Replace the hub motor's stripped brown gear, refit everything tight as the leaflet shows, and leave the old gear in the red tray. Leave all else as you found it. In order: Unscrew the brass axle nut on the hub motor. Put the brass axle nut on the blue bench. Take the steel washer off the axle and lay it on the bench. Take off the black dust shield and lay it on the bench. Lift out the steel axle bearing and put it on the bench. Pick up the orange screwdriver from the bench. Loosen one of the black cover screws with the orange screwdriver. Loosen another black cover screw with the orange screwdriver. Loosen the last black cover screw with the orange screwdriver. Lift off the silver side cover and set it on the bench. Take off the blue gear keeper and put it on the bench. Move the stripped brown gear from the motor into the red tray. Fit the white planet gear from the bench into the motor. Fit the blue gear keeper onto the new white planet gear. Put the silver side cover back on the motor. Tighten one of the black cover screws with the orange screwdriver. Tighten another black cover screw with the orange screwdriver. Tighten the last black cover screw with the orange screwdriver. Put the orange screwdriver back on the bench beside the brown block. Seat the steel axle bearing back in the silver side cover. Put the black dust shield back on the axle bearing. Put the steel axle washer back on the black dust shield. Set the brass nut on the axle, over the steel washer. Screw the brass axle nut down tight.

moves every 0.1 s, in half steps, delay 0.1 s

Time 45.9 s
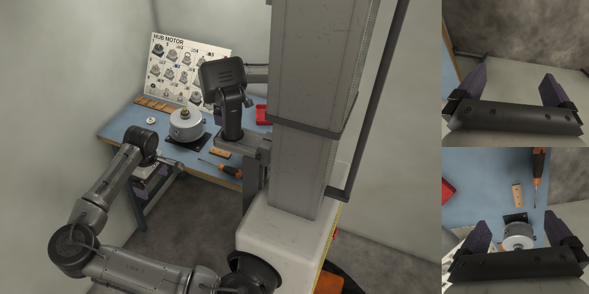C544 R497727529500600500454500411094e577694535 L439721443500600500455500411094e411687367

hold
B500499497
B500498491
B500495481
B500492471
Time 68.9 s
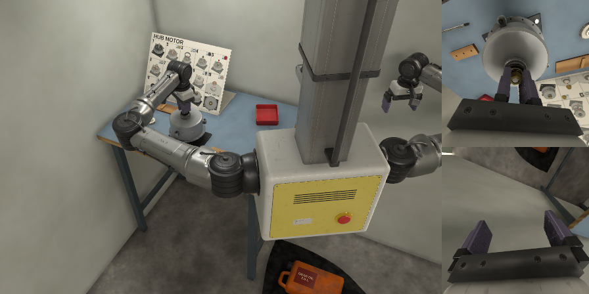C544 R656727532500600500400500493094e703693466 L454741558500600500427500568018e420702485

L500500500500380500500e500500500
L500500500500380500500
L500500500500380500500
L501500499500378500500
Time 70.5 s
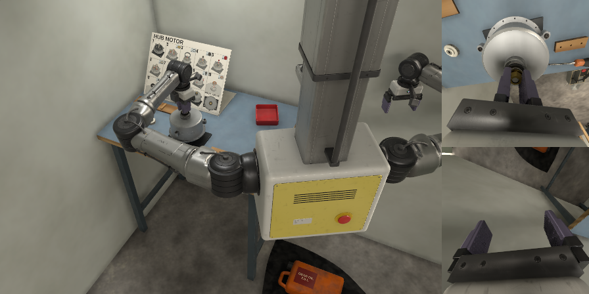C544 R656727532500600500400500493094e703693466 L454741558500600500567500425018e420704485

hold
L500500500500500500510
L500500500500500500509
hold
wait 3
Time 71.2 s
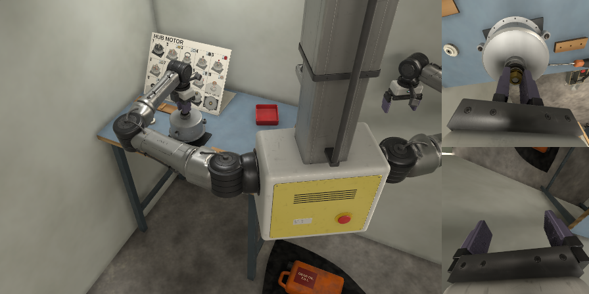C544 R656727532500600500400500493094e703693466 L454741558500600500567500426027e420704485

L500500500500526500500
L500500500500572500500e499492499
L500500500500608500500
L500498500500620500500
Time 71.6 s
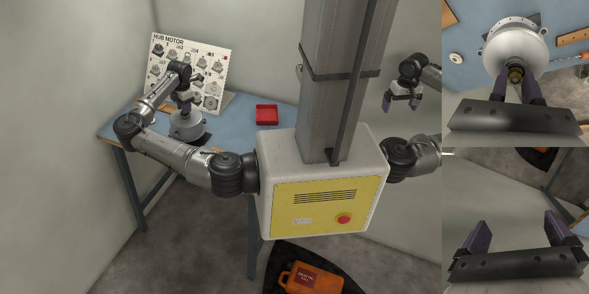C544 R656727532500600500400500493094e703693466 L454741558500600500539500408027e420703485

L500500500500620500500
L500500500500620500500
L500502500500620500500e499494499
L500500500500620500500
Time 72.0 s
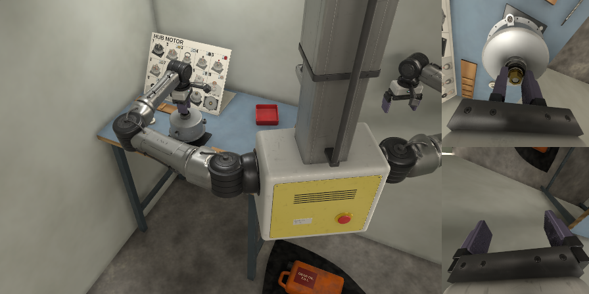C544 R656727532500600500400500493094e703694466 L454740558500600500454500411027e420703485

L500500500500620500500
L500500500500620500500
L501500499500622500500e499492499
L500500500500622500500
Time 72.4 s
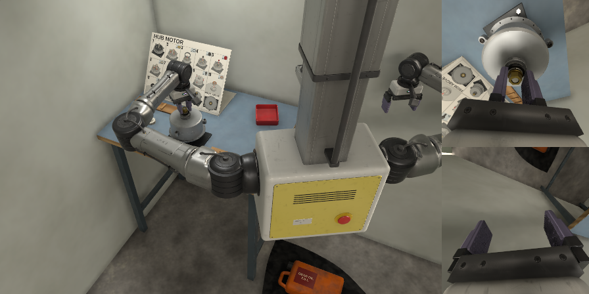C544 R656727532500600500400500493094e703694466 L454741558500600500402500478027e420702484

L500500500500620500500
L500500500500620500500
L500498500500620500500
L500500500500620500500e500496500
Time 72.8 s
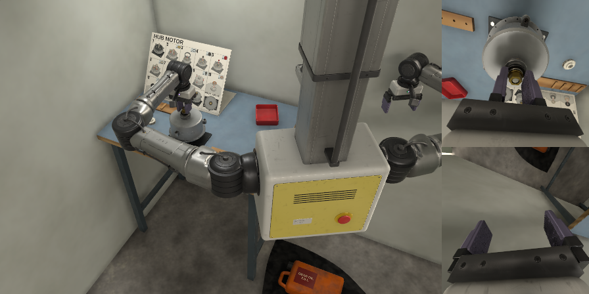C544 R656727532500600500400500493094e703693466 L454740558500600500421500561027e420702484

L500500500500620500500
L500500500501622501500
L500500500501622501500
L500500500500620500500e499492499
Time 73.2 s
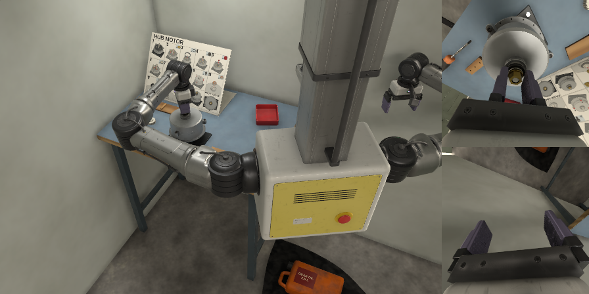C544 R656727532500600500400500493094e703693466 L454741558500600500496500600027e420702484

L500500500500620500500
L499500501500620500500
L500500500500620500500
L500500500500620500500
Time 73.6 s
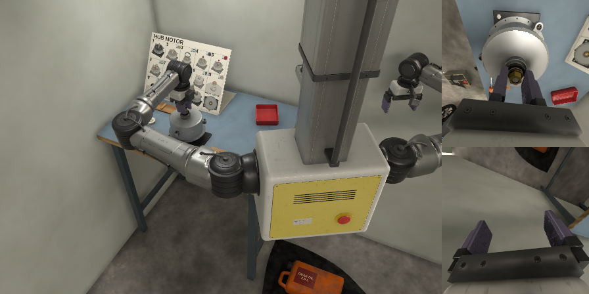C544 R656727532500600500400500493094e703694466 L454740558500600500573500568027e420701485

L500500500500596500500
L500500500500548500500
hold
hold
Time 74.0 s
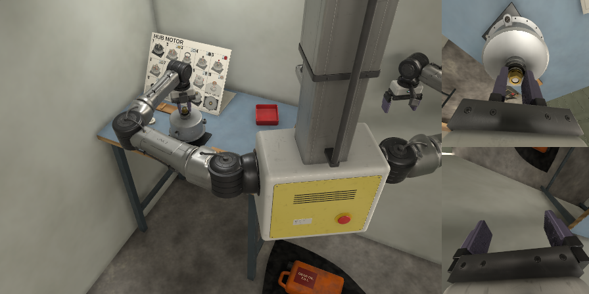C544 R656727532500600500400500493094e703694466 L454740558500600500598500520027e420701485

L500500500500500500473
hold
hold
hold
hold
